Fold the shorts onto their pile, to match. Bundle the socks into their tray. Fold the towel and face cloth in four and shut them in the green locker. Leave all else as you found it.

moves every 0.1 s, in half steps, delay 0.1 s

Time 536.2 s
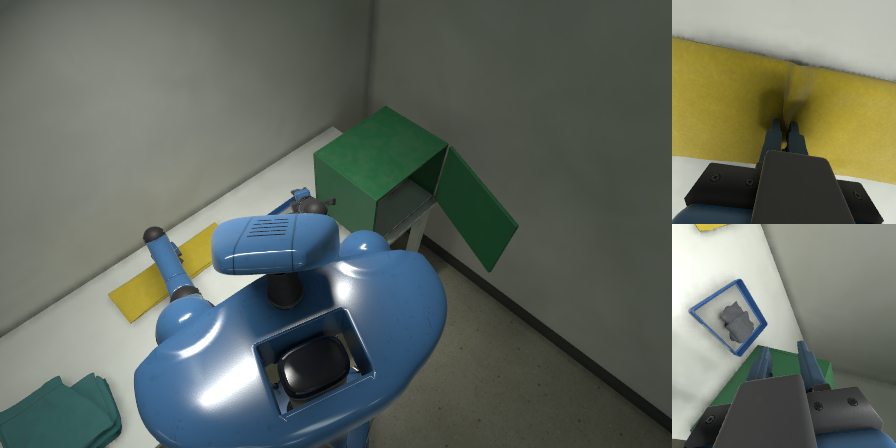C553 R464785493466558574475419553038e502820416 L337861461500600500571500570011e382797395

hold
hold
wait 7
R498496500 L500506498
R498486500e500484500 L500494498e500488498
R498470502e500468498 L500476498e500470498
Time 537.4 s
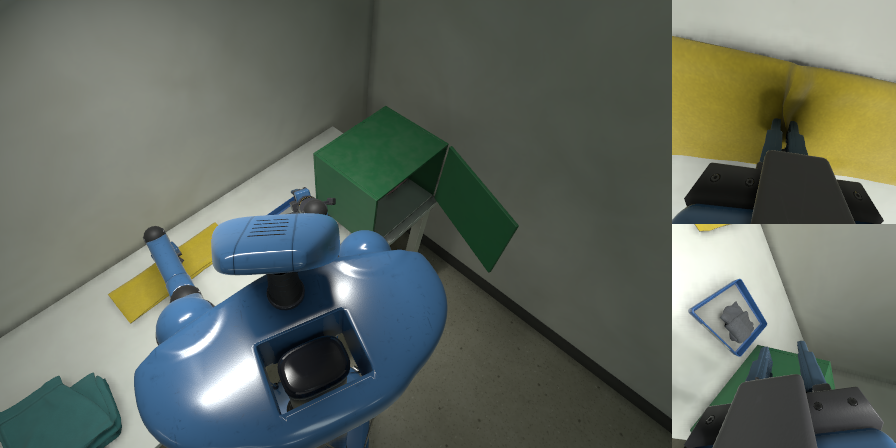C553 R464783493466558574475419553038e502819416 L337860461500600500571500571010e382796396

R500456500e500458502 L500460498e500460498
R502450498e497456508 L502450498e500460498
R502452498e497456506 L502450500e500462498
R500460500e500460500 L500458500e500460500
R500462500e500462498 L500462500e500460500
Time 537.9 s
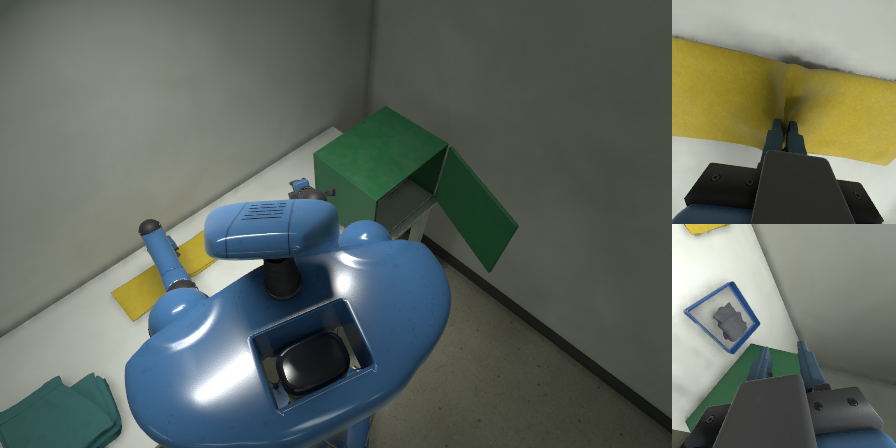C553 R464770493466558574475419553038e501807417 L337847461500600500571500571010e382785395

R500460500e500460500 L498460502e500460500
R500462500e500462498 L500460500e500460500
R500466500e503464494 L500464500e500460500
R502476498e507468487 L500476500e500462500
R502490498e505484490 L500488500e500480500
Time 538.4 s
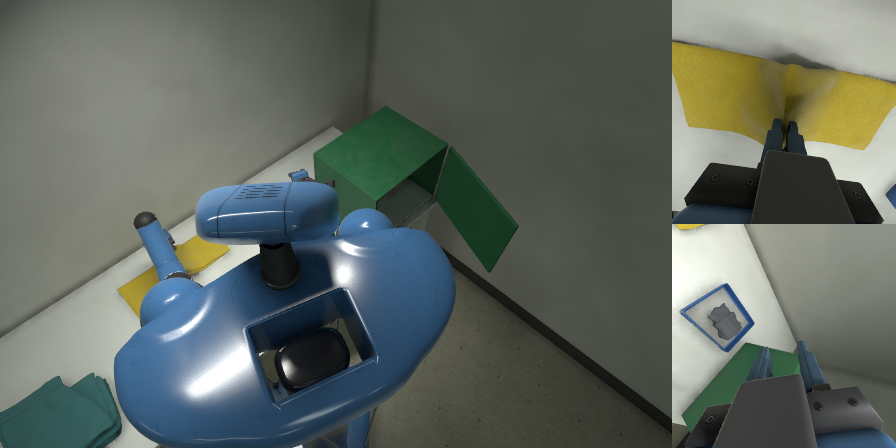C553 R464761493466558574475419553038e502797416 L337838461500600500571500571010e382773396

R500498500e502496496 Le500498498
Re498500502
hold
hold
hold
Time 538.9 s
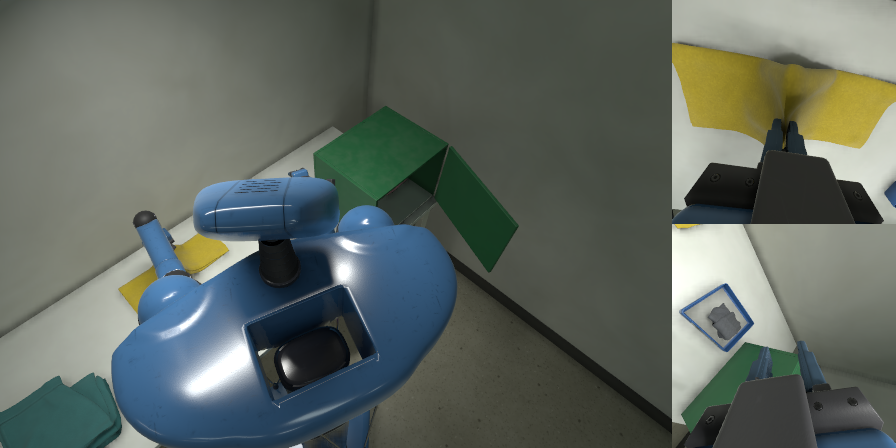C553 R464761493466558574475419553038e502797416 L337838461500600500571500571010e382773396

L502480498506500501500
R500498498 L502462498512498503500
L502456496512496503500
R498498496500498500500 L502456496510498503500
L502456496512498503500
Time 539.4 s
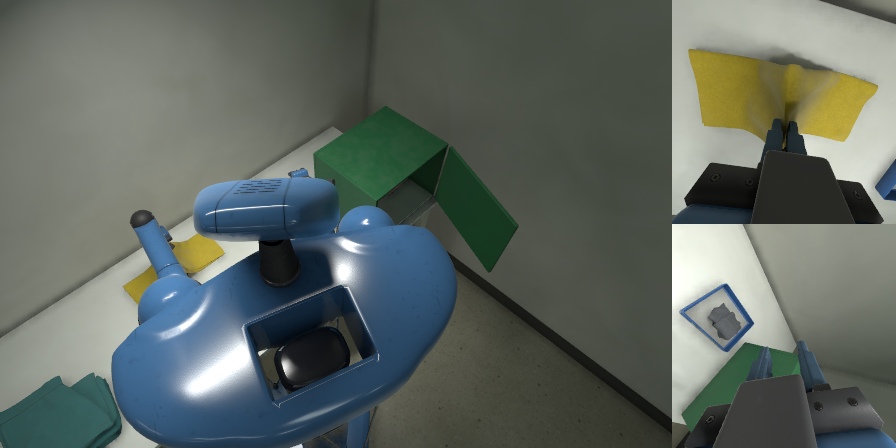C553 R464761493465558573475419553038e502797416 L337828461497600510570495572010e384778391

L504454496512496503500
R498498498 L507454495514494501500
L507452493516492499500
R498498498500498500500 L507446491518488498500
L509444489520486498500
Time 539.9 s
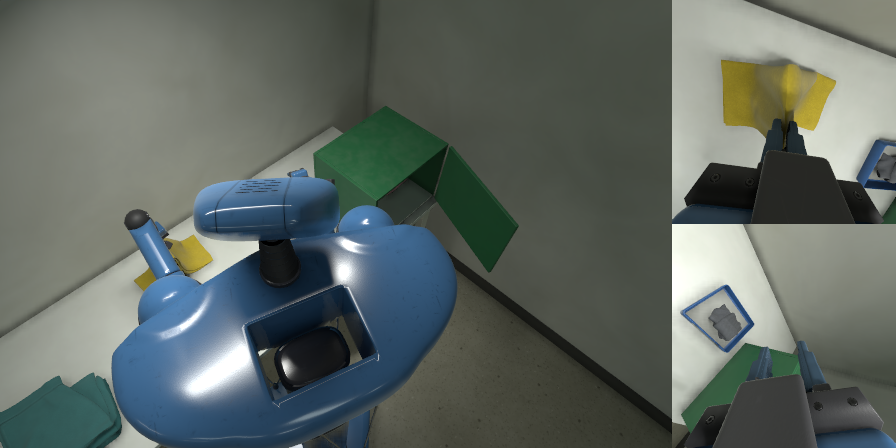C553 R463761492465558573474419552038e502797416 L339816459495597523565486575009e387784385

R498500498 L511444485520484498500
L512446483520484498500
R498498496 L512454483520484496500
R498498496500498500500 L514462481519482492500
R498498498 L512468479517478487500
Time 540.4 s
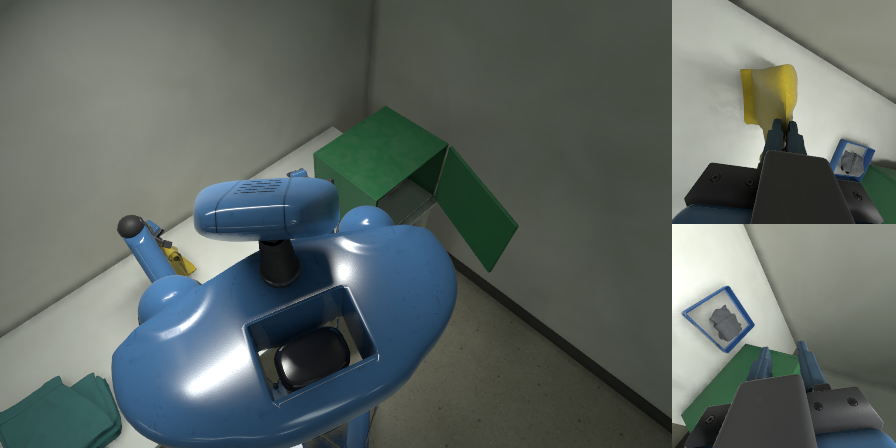C553 R463761492464558573474419552038e502797416 L342802455494591540551469580009e389789378

L510472479513476485500
R498498498500498500500 L510474479512476483500
L510476477512476481500
R498500498 L510478475512474481500
R498500496 L510478475512474483500
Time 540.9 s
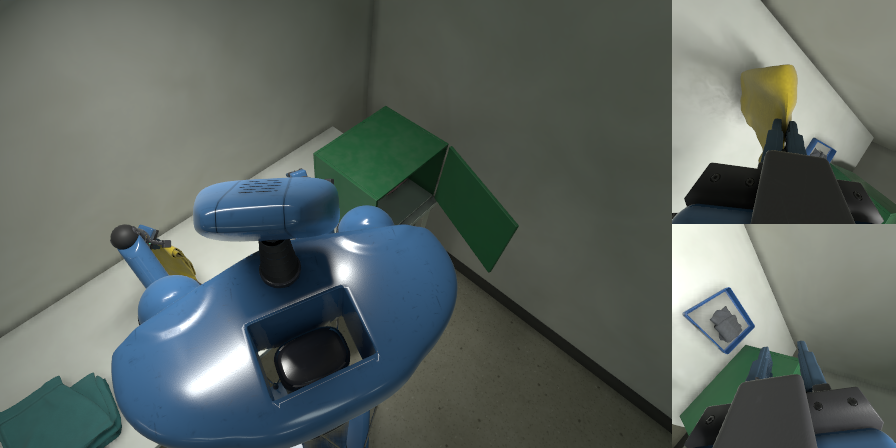C553 R462761492463558572473419552038e502797416 L345795448497587550525452584009e390792372

R498498496500498500500 L510482473512474481500
R498498498 L511486471514474481500
R498498498 L509492471513472485500
R496498498500498500500 L509496471511470491500
R498498498 L509498469510468497500
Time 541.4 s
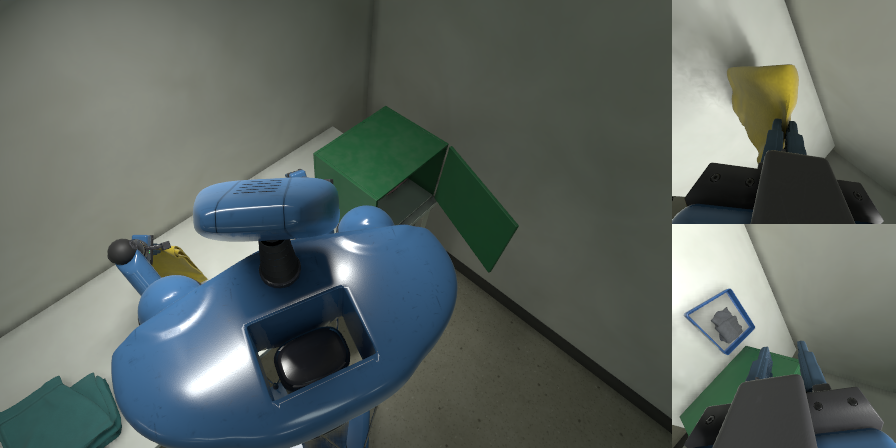C553 R461760491462558572472419552038e502797416 L347792440494581559496441581009e395797364

R498500498 L507500468510468501500
R498500496 L507502466510468503500
R498498496500498500500 L507502466510468505500
L507502466510468503500
R498498498 L507502464510468503500
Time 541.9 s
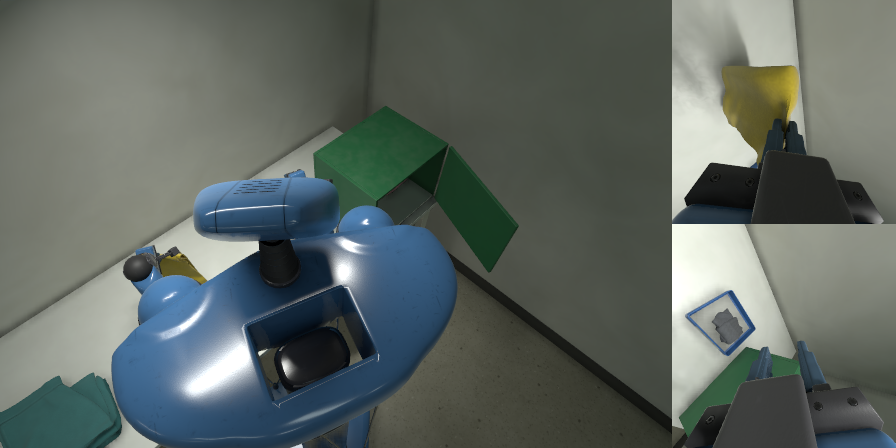C553 R461760490461558571472419551038e501797416 L349793431474575561474433570009e407802353

R498500498500498500500 L507504464510468503500
R498500498 L509504465510470503500
R498498498 L509502465510472505500
R498498498 L507502464508472505500
R498498498500498502500 L507504464508472505500
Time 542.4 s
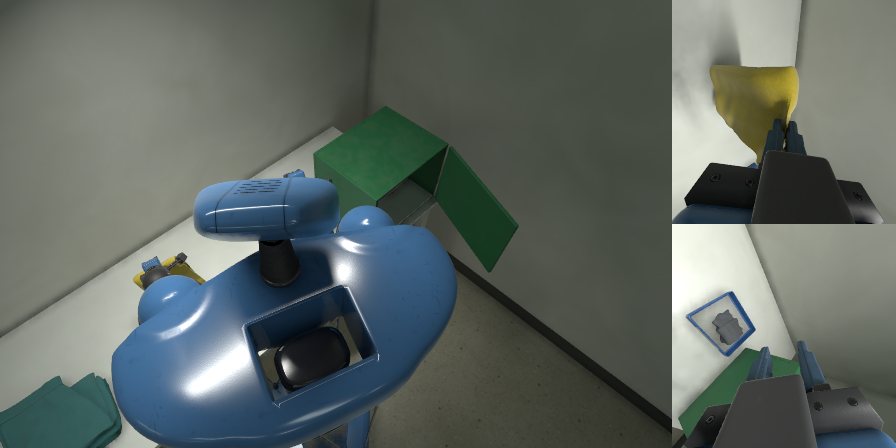C553 R460760490460558571471419551038e501797416 L352794420453568556457426553008e419804341

L507506466505474507500
R500500498 L507504464505474507500
R498500498 L509504465505476507500
R498498498 L509504467505478507500
R498498498500498500500 L507504466505478507500
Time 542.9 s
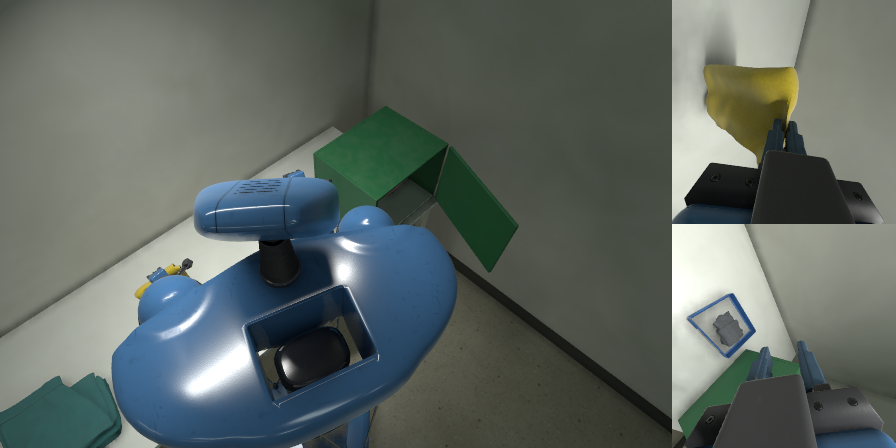C553 R460760489460558571472419551038e501797416 L354795412438562548452422540008e428803328

L507504466505478507500
L509504467505478507500
R498498498 L509506469503478506500
L509506469503480506500
L509506469505480507500
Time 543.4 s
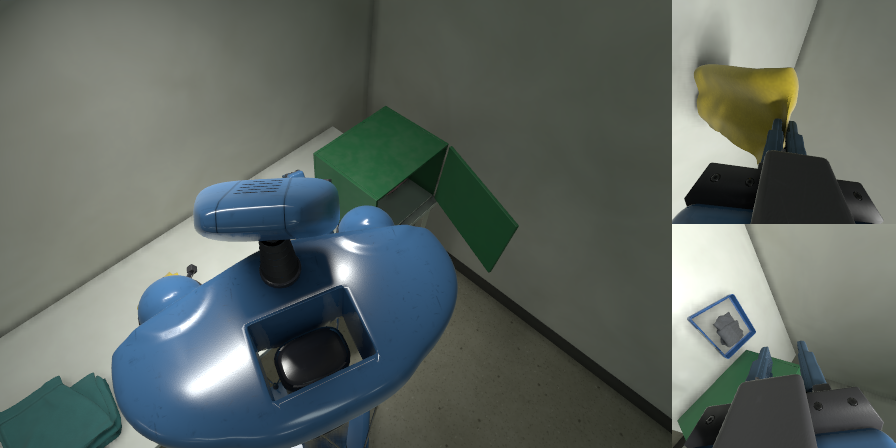C553 R459760489459558570471419551038e501797416 L356797403426556536450417526008e431801318

R498500498500498500500 L509504471506482505500
L506502480502490502500
L501500492500496502500
hold
L500500502
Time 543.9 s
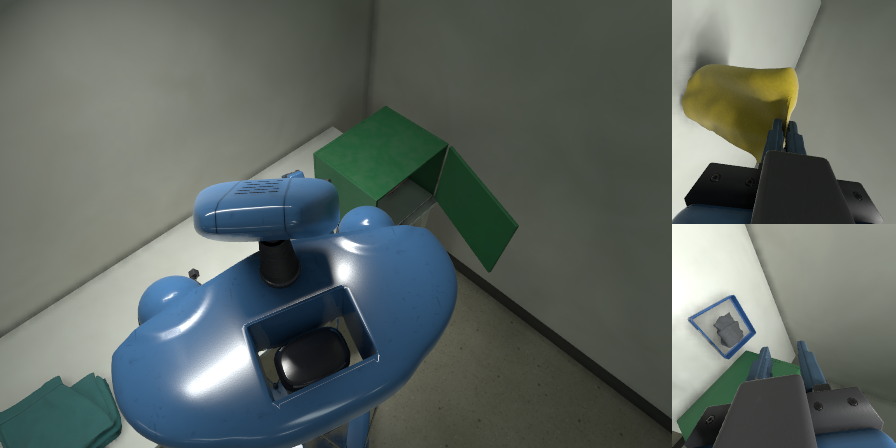C553 R459760489458558570471419550038e501797416 L357798398421554531450416521008e431799313

hold
hold
hold
R502500500
R502500500 L500498500502500500500
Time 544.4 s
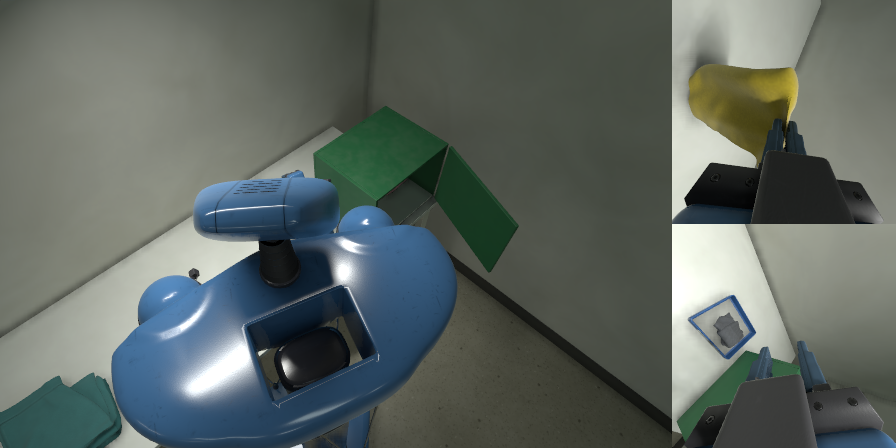C553 R459760489458558570471419550038e501797416 L357798399421554531450416521008e431800313

hold
hold
hold
hold
hold
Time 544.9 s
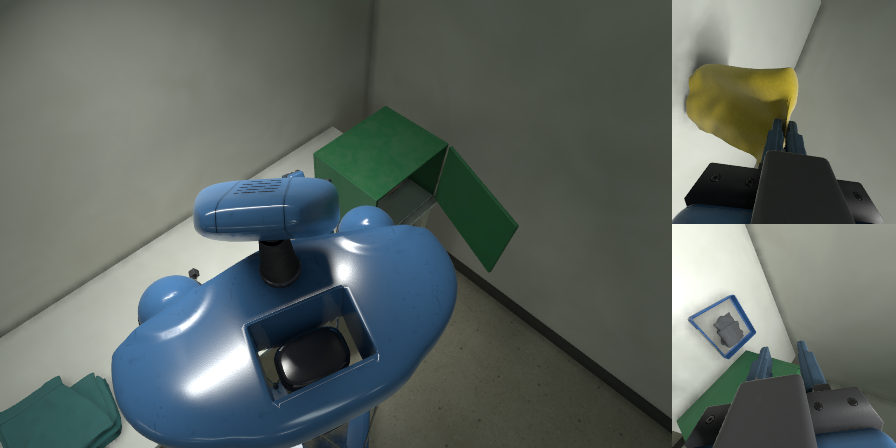C553 R459760489458558570471419550038e501797416 L357798399422554531450416520008e431800313

hold
hold
hold
hold
hold
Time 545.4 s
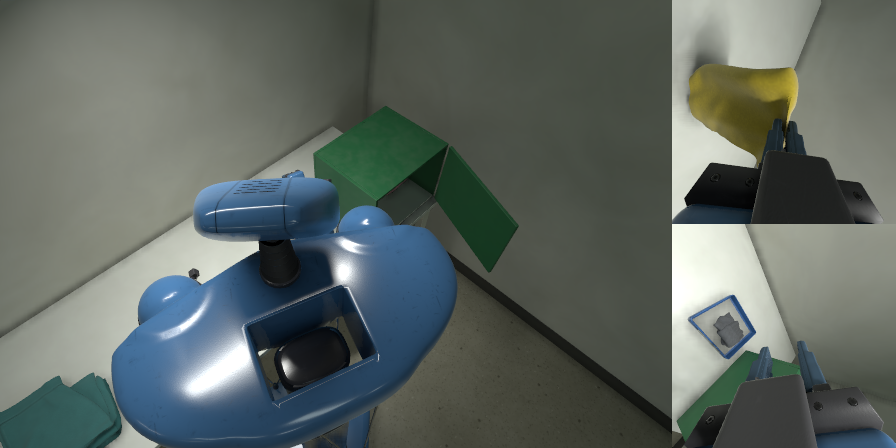C553 R459760489458558570471419550038e501797416 L357798399422554531450416520008e431800313

hold
hold
hold
hold
hold
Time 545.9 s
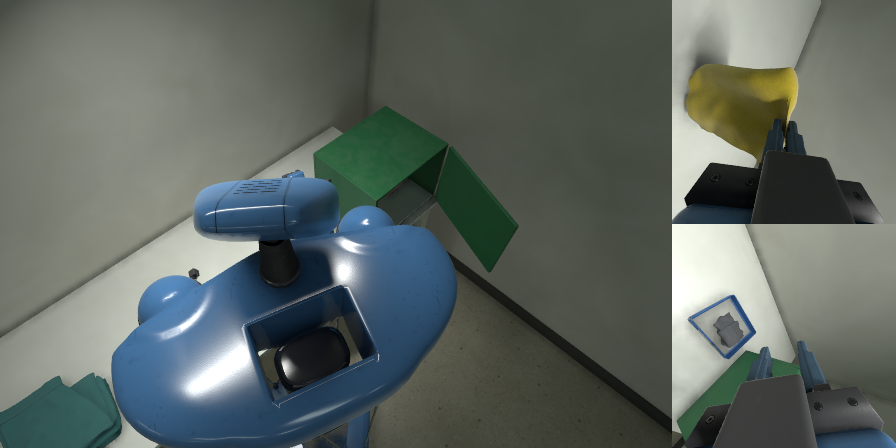C553 R459760489458558570471419550038e501797416 L357798399422554531450416520008e431800313

hold
hold
hold
hold
hold
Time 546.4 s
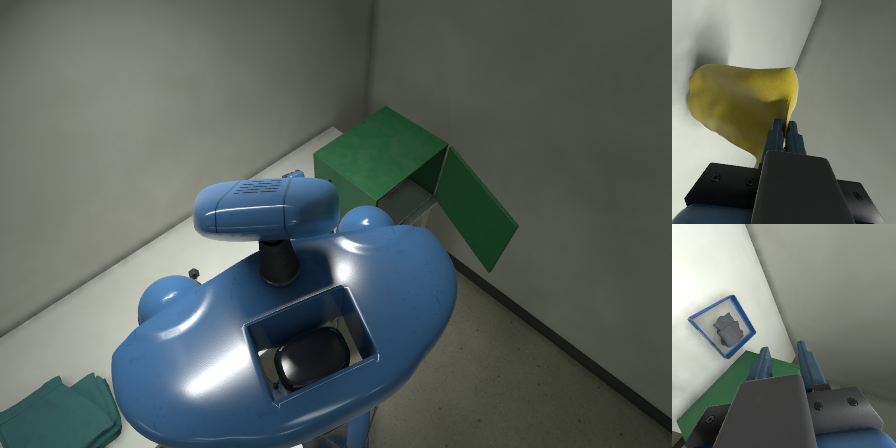C553 R459760489458558570471419550038e501797416 L357798399422554531450416520008e431800313

B500499499
B500495497
B499489494
L504498500 B498483491
R508500501500500500500 B497477488
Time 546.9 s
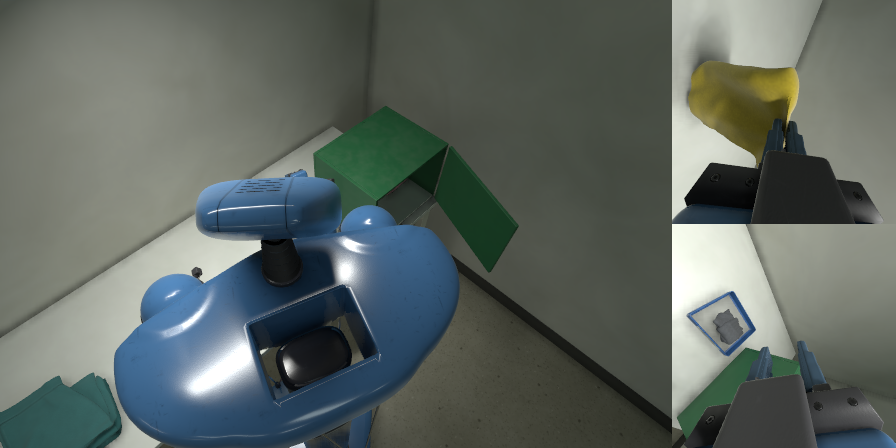C553 R467760491460558571472419551038e507797417 L363798403422554533451416521008e435799315

B497472485
B496467482
B495462480
B495458478
R504498500 B494455475
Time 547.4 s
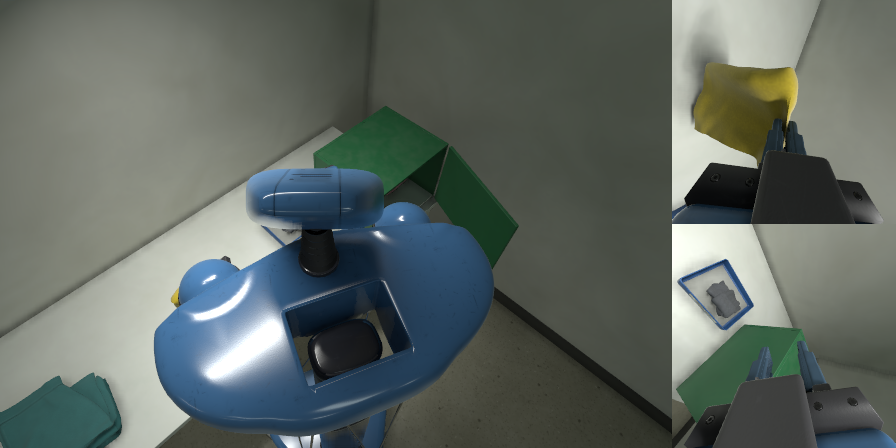C553 R495760496465558573475419553038e530797420 L385798416425554538452416525008e452799324

B494451473
B493448472
B493446471
B493445470
B493444469
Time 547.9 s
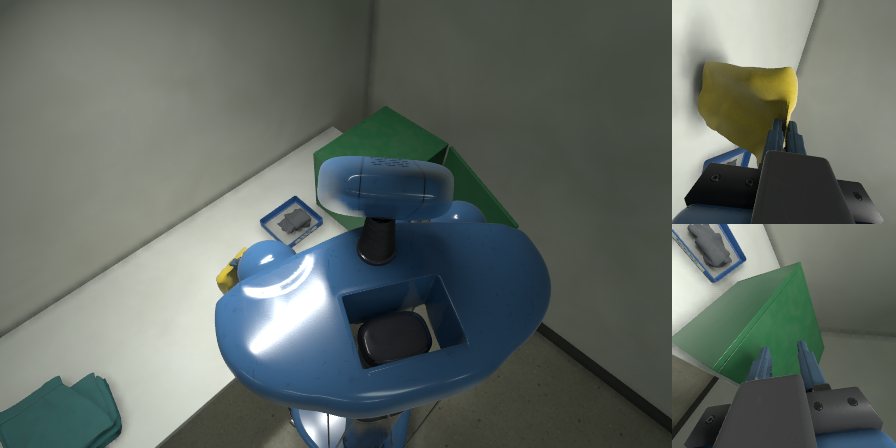C553 R545760502474558577482419555038e567797422 L426798435430554547456416530008e478799335

B492444469
B493444470
B493445470
B493447471
B493449472
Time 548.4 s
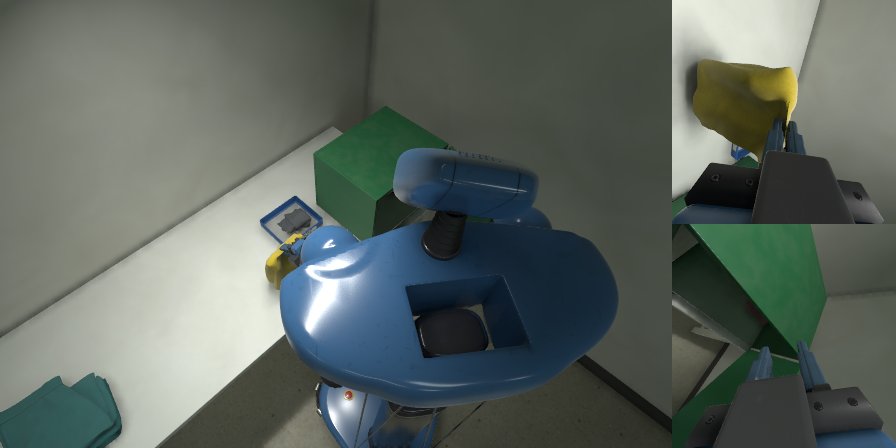C553 R588760502482558579488419557038e605797419 L463798448435553554459416534008e507799343

B494452474
B495455476
B495459478
B495463480
B496468482
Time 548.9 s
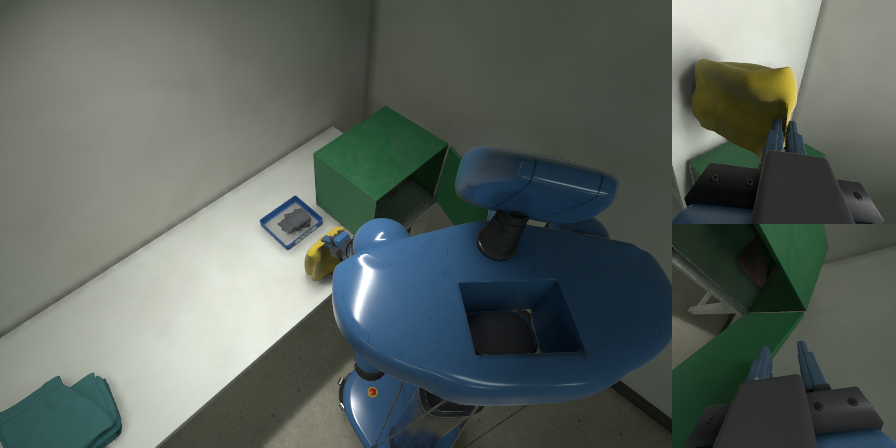C553 R629760497490558581493419558038e635797414 L499798456441553560463415538008e530799347

B497474485
B498479489
B499485492
B499491495
hold
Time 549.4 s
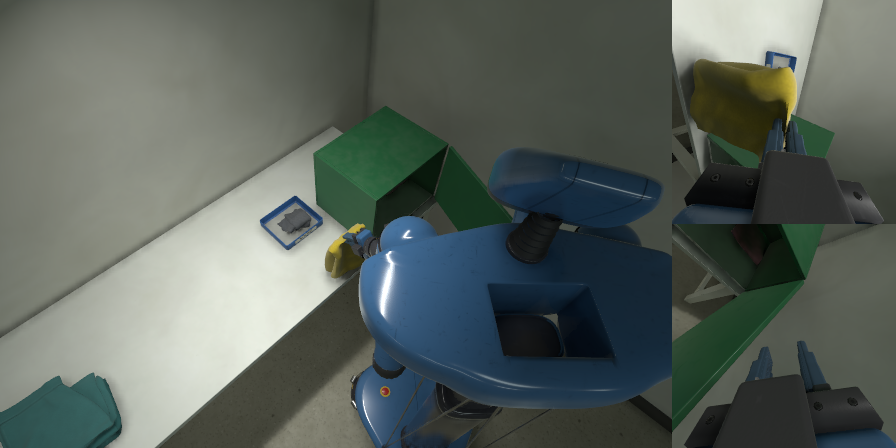C553 R642760495493558581495419558038e648797411 L511798458443553562464415539008e540799349

hold
hold
hold
hold
hold
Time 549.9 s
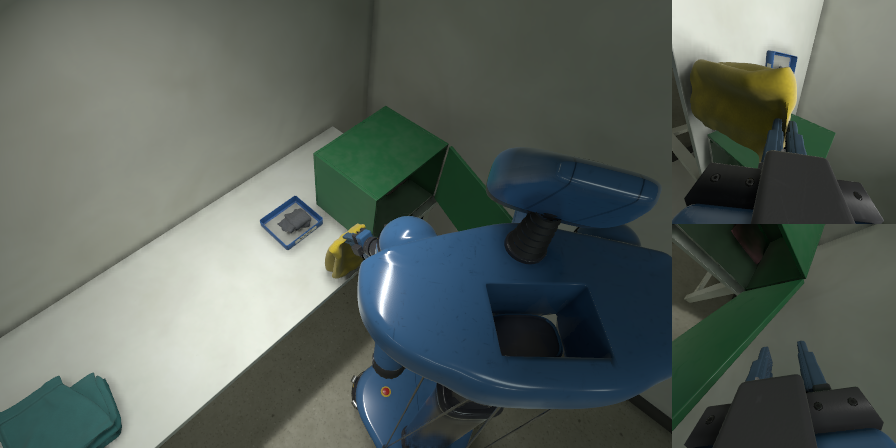C553 R641760495493558581495419558038e648797411 L510798458443554562464416539008e540799349

hold
hold
hold
hold
hold
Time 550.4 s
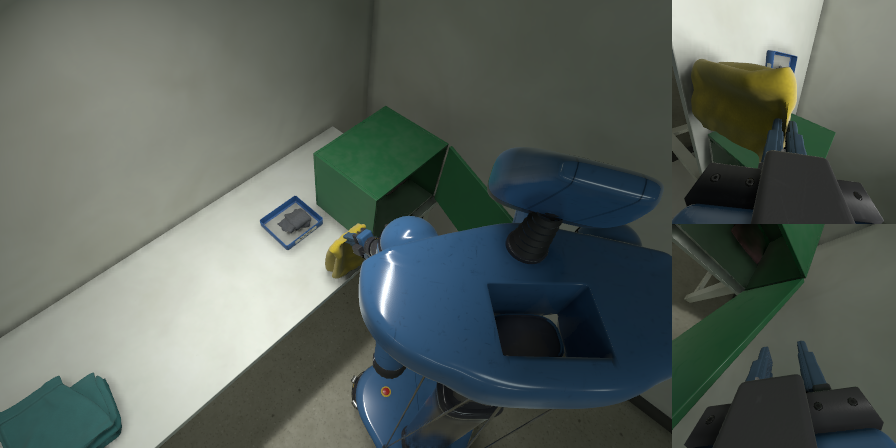C553 R641760495493558581495419558038e648797411 L510798458443554562464416539008e540799349

hold
hold
hold
hold
hold
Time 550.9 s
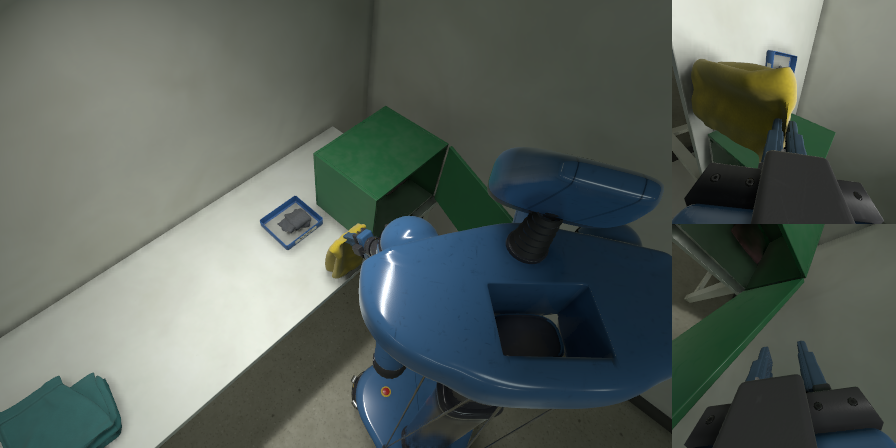C553 R642760495493558581495419558038e648797411 L510798458443553562464416539008e540799349

hold
hold
hold
hold
hold
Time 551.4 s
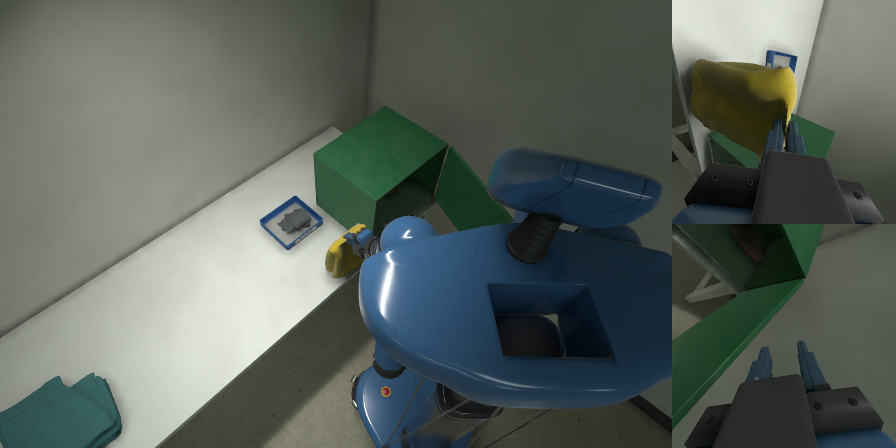C553 R642760495493558581495419558038e648797411 L510798458443553562464416539008e540799349

hold
hold
hold
hold
hold
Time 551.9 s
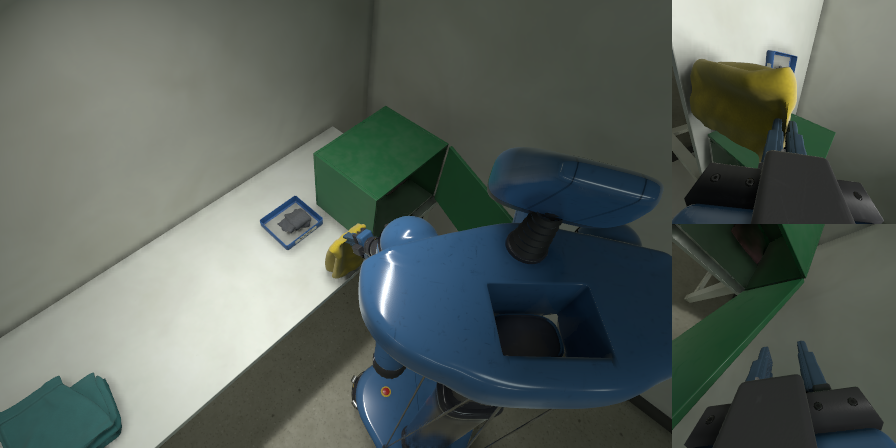C553 R642760495493558581495419558038e648797411 L510798458443553562464416539008e540799349

hold
hold
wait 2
B501498500
B505490499
B511477498
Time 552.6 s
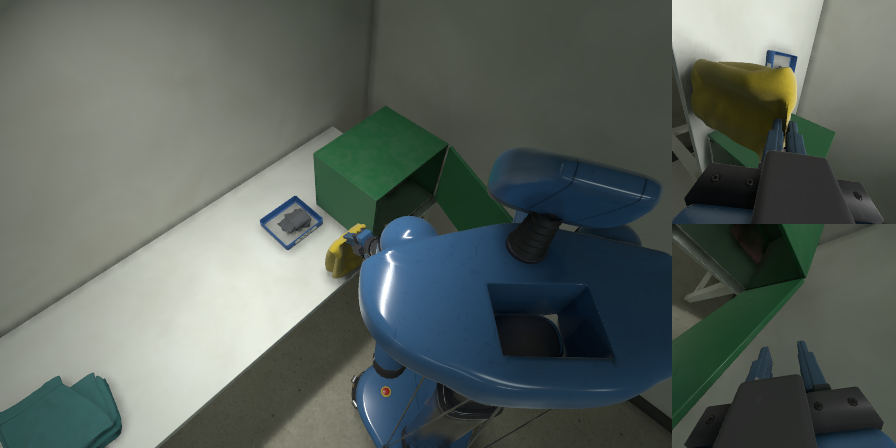C553 R642760495493558581495419558038e650797412 L511798458443554562464416539008e542799349

B517463496
B521455495
B522452495
B521455496
B517463497
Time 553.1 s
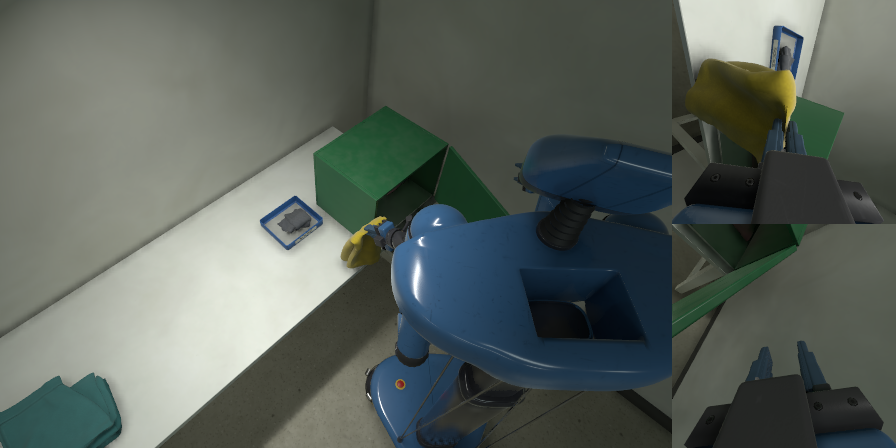C553 R671760506494559581497419558038e674797421 L539798471444553563465415540008e566799361

B511477498
B505491499
B505496499
B511491500
B520483500
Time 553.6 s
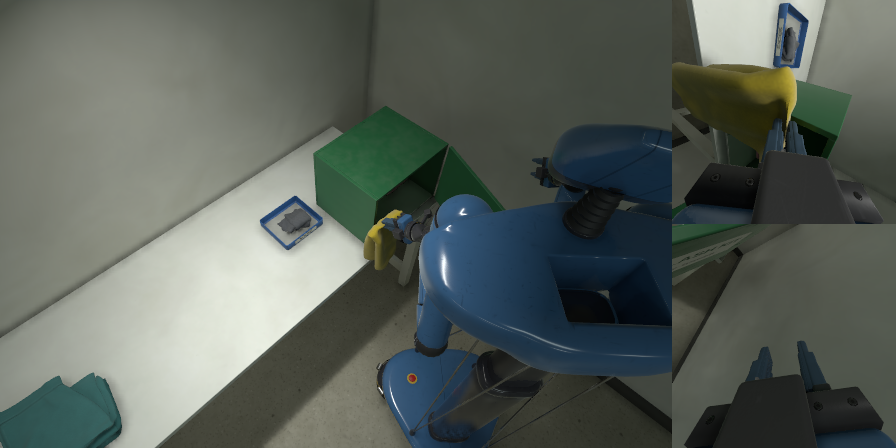C553 R676759508495558581496419558038e682797426 L545798474444554563464416540008e574799366

B527477499
B532473499
B534471500
B532473500
B527477500
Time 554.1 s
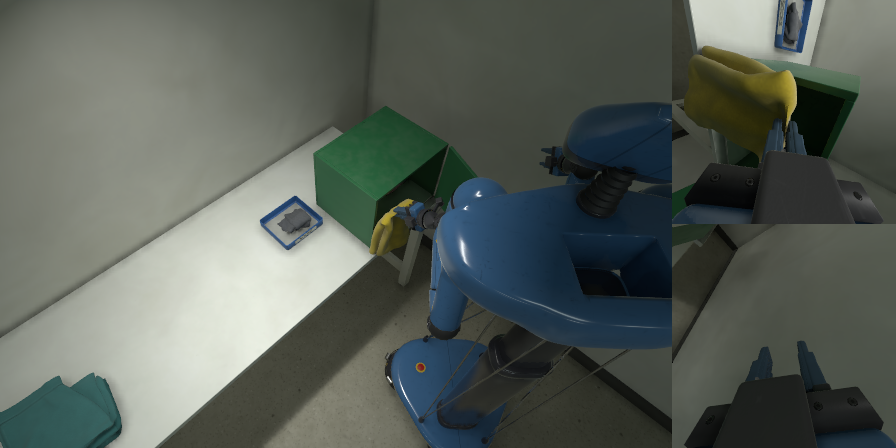C553 R693760525495559581497419559038e698797442 L561798491444553563465415540008e589799382

B521483500
B514488500
B507495500
hold
hold
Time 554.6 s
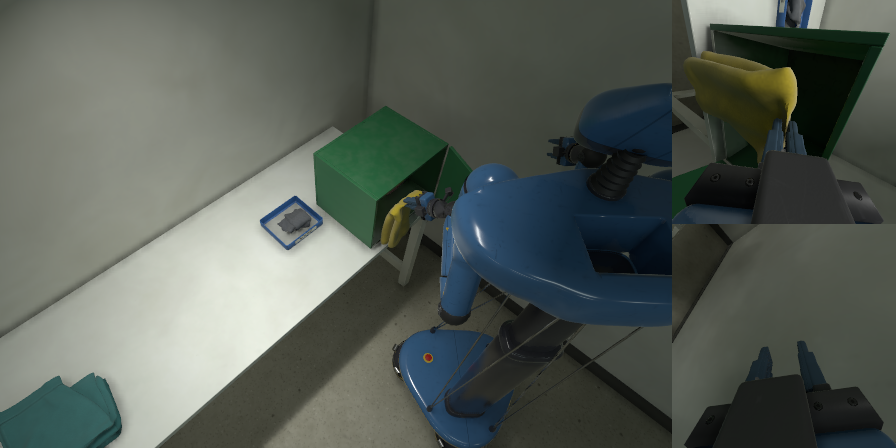C553 R700760533495559581497419558038e703797449 L568798499444553563465415540008e594799389

hold
hold
hold
hold
hold
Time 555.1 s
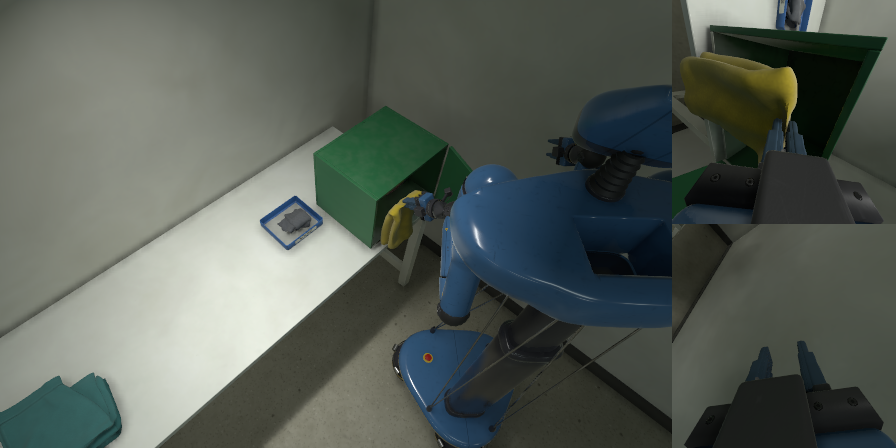C553 R699760533495558581496419558038e703797449 L567798499444553563465416540008e594799389

hold
hold
hold
hold
hold
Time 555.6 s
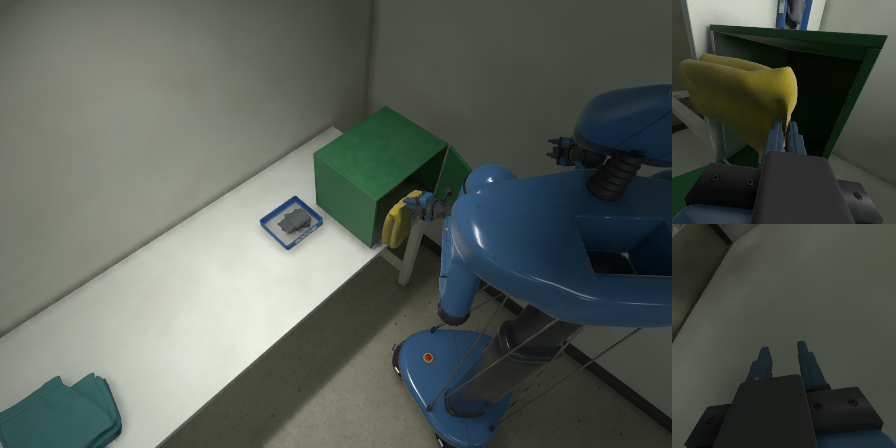C553 R699760533495558581496419558038e703797449 L567798499444554563465416540008e594799389

hold
hold
hold
hold
hold
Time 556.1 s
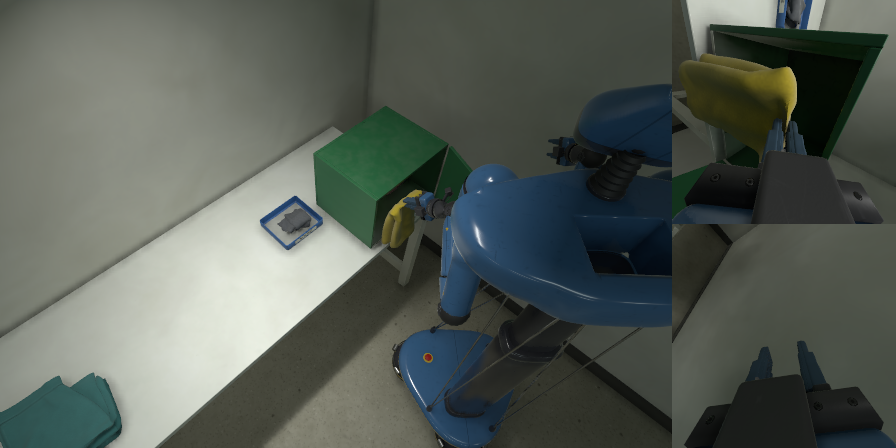C553 R699760533495558581496419558038e703797449 L567798499444553563465416540008e594799389

hold
hold
hold
hold
hold
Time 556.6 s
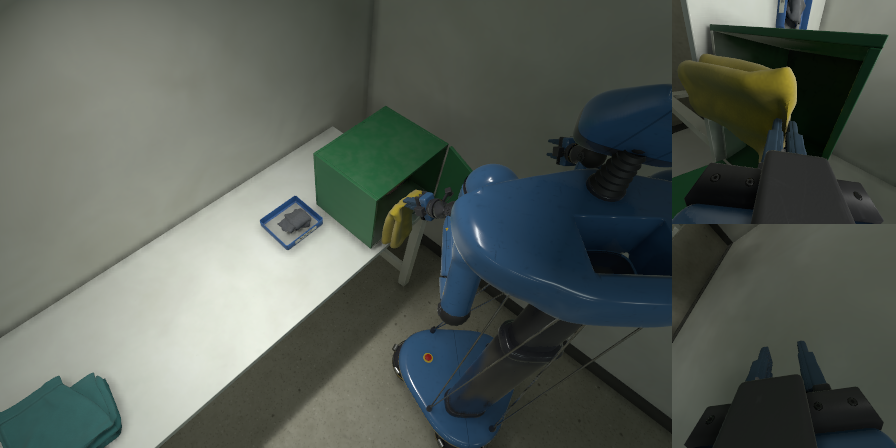C553 R699760533495558581496419558038e703797449 L567798499444553563465416540008e594799389

hold
hold
hold
hold
hold
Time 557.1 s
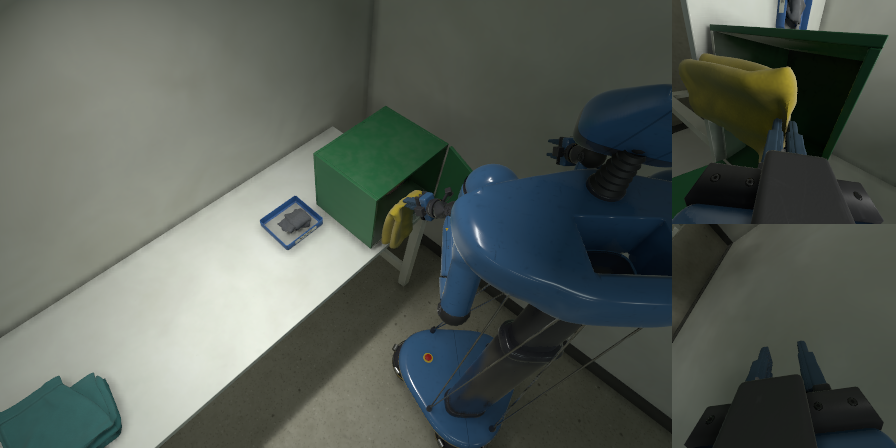C553 R699760533495558581496419558038e703797449 L567798499444553563465416540008e594799389

hold
hold
hold
hold
hold
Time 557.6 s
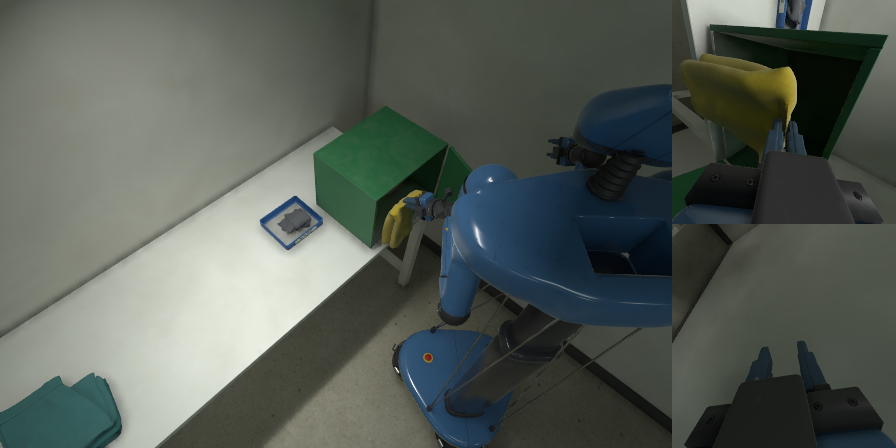C553 R699760533495558581496419558038e703797449 L567798499444553563465416540008e594799389

L511506489507500507500
L522512478513500513500
L522514478515500515500
L515518485517500514500
L511532491511500509500
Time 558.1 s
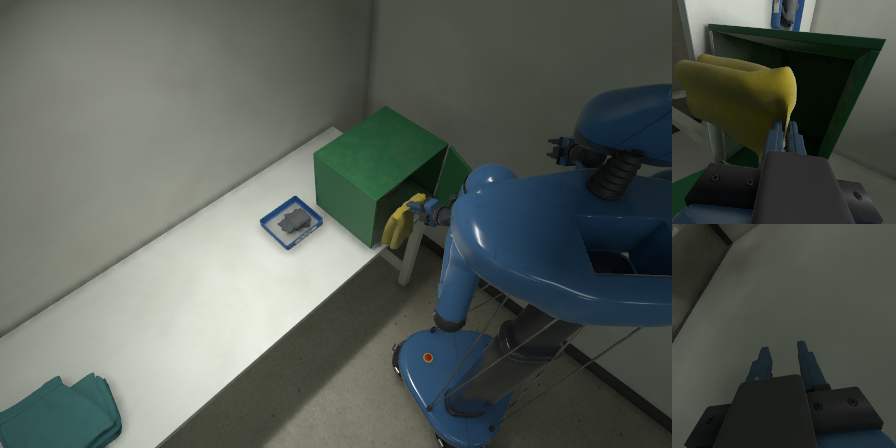C553 R699760532495558581496419558038e703797449 L571801495439540568473409530008e586795380

L507544495506500505500
L504548498
L502548500502502502500
L498538504
L491528511
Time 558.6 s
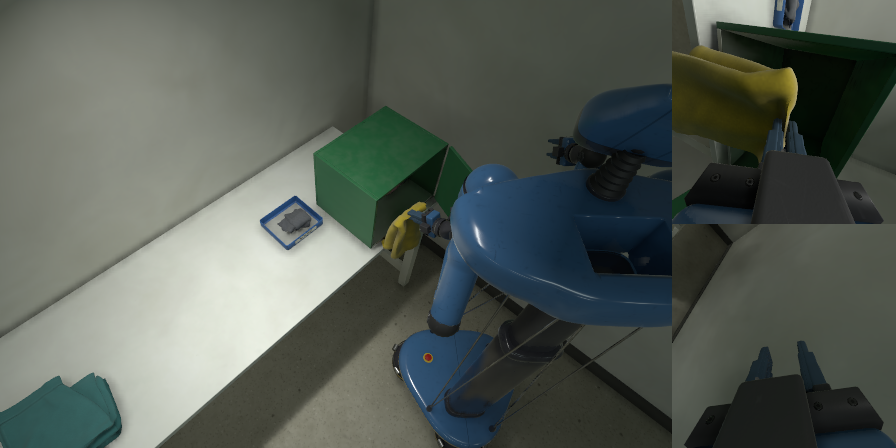C553 R699760533495558581496419558038e703797449 L572814494439537570476407528008e584794377

L477520528
L462518541
L453516550498500498500
L449516558
L449516556496500498500
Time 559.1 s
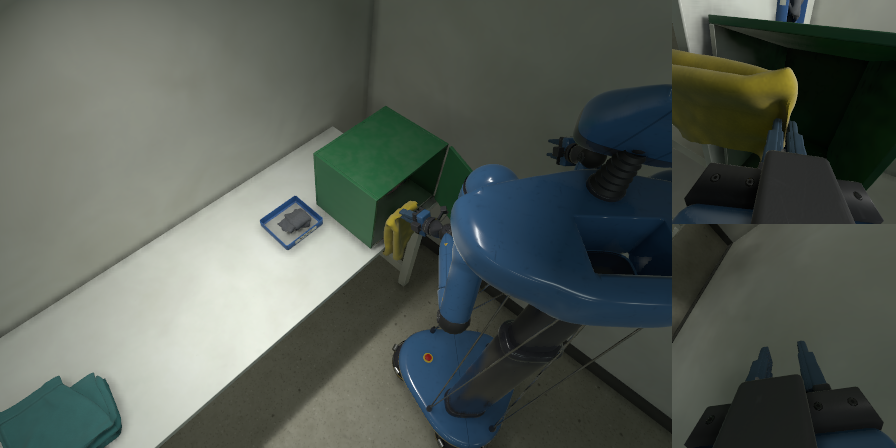C553 R699760533495558581496419558038e703797449 L563819505439538569475408529008e596798386

L451520552496500498500
L454524548494500495500
L458526546493500493500
L460526547493500493500
L460528545493500493500
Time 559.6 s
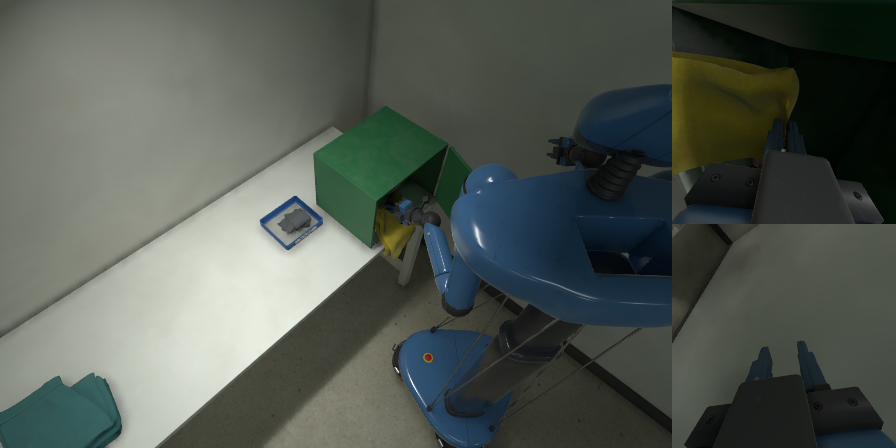C553 R699760533495558581496419558038e703797449 L550825519441544567471410534008e599803403

L460530543493500493500
L462530543493500493500
L464530541493500493500
L464528539495500493500
L465526537494500495500
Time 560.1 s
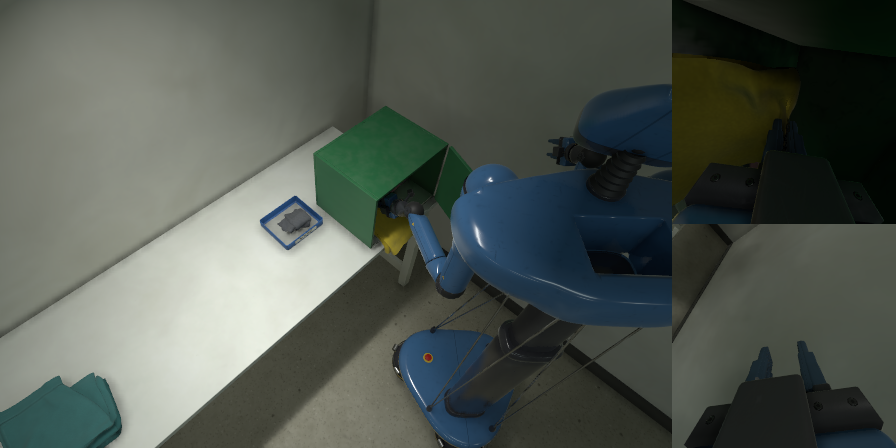C553 R699760533495558581496419558038e703797449 L539834531444553564465415540008e596804419

L467526535494500495500
L469526533494500495500
L473524532494500495500
L473522530494500495500
L473520530495500493500
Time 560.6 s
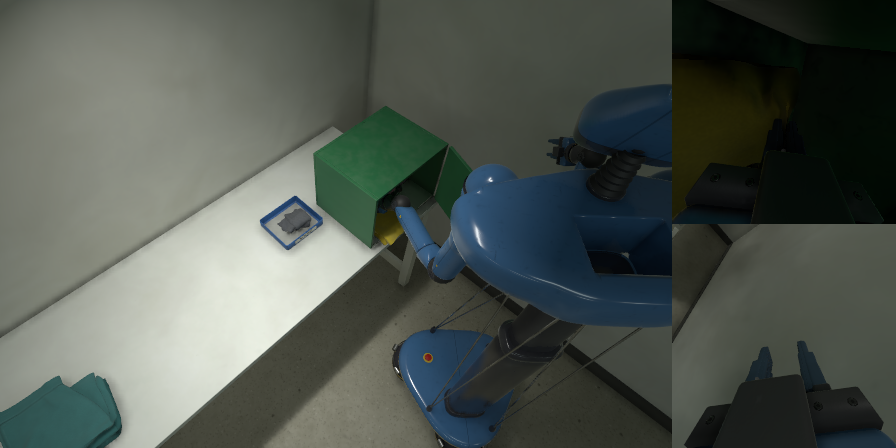C553 R699760533495558581496419558038e703797449 L529842541446559560462419544008e591803432

L473518530494500495500
L473516528496500496500
L476514526496500496500
L478512524496500496500
L487506515
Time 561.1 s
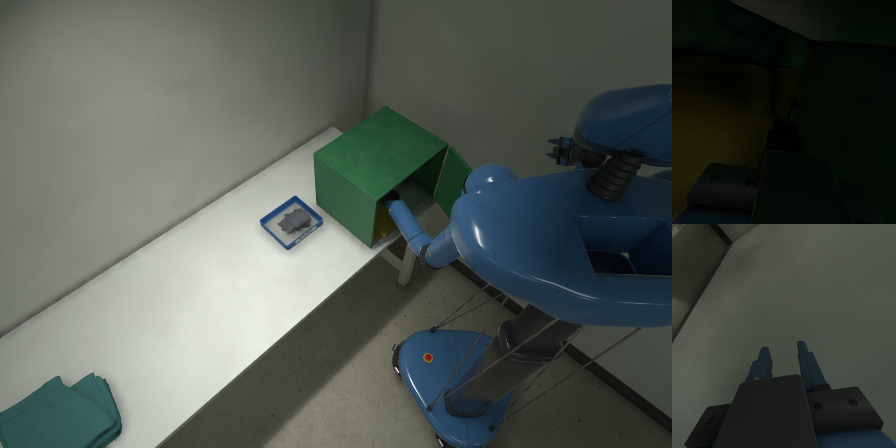C553 R699760533495558581496419558038e703797449 L522847549449563558458422547008e585799443

hold
hold
hold
L500500500498500500500
L498500502
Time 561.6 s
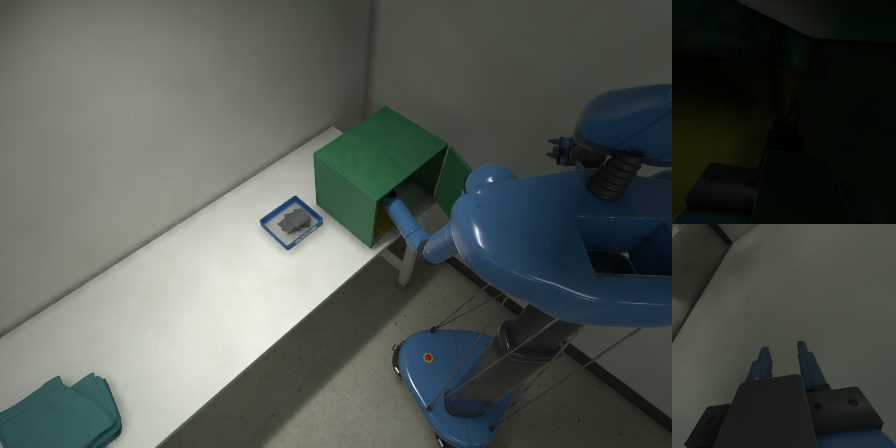C553 R699760533495558581496419558038e703797449 L522847550449564558458423548008e585799444

L487502509
L477504514
L474504520
L478504518
L487500513
